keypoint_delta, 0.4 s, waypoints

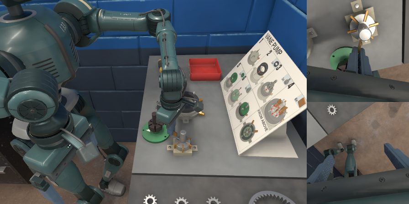R -180 391 235, 0 100 0, -37 0 -93, 110. L 30 565 494, -1 100 -1, -55 -2 -84, 3. Base. Camera 636, -4 66 75, 100 6 0

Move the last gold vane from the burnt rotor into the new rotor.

R500500500 L501503499504500504499500497 B500500500
